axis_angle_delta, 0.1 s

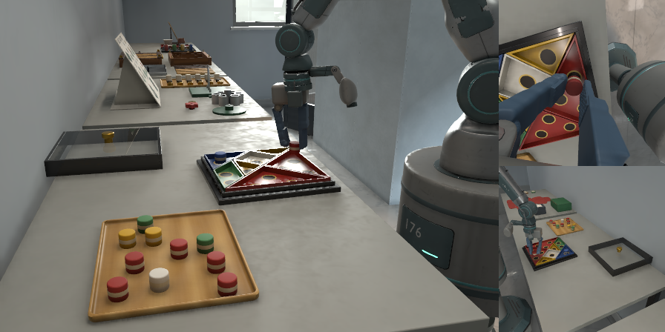R 290 -304 65, -6 5 -100, -76 64 8, 26. Base. Camera 854 653 394, -38 -86 -33, -91 41 0

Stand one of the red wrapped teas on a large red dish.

position: 0.0 0.0 -1.3; gripper: 2.0
base: 0.0 0.0 0.0
